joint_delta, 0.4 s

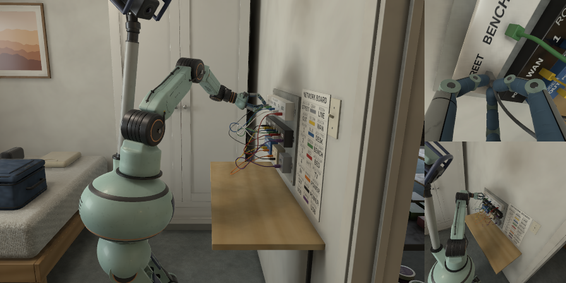R joints -49 48 64 -90 65 -65, 639 404 1140, 91 -30 -28, -25 14 -96, 7, tips 0 -19 145, 8 0 136, -7 -2 136. Torso joints 285. Base. Camera -119 -1138 1344, 29 93 -23, 96 -30 1

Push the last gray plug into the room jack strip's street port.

R501502497502499497529t500495483i515515494m486516494 B500500500
